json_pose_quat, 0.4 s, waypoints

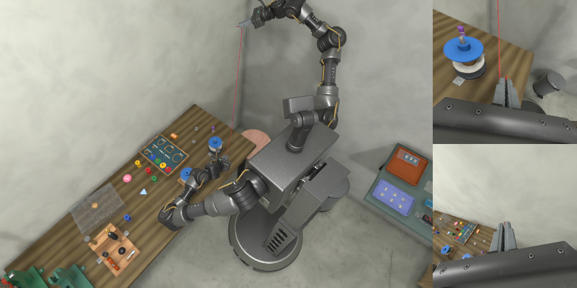R 691 -356 572, 69 51 -50, 60 -80 0, 3. L 377 55 70, 29 -73 -61, -93 -37 0, 3. Base. Camera -152 558 1392, 41 -34 -85, -68 -74 -3
{"right": {"position": [0.691, -0.356, 0.572], "rotation": [0.155, -0.823, -0.273, -0.473], "gripper": 0.003}, "left": {"position": [0.377, 0.055, 0.070], "rotation": [0.248, 0.743, -0.505, 0.363], "gripper": 0.003}, "base": [0.000, 0.000, 0.000]}

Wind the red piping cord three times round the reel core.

{"right": {"position": [0.694, -0.363, 0.585], "rotation": [0.156, -0.821, -0.272, -0.476], "gripper": 0.006}, "left": {"gripper": 0.006}}
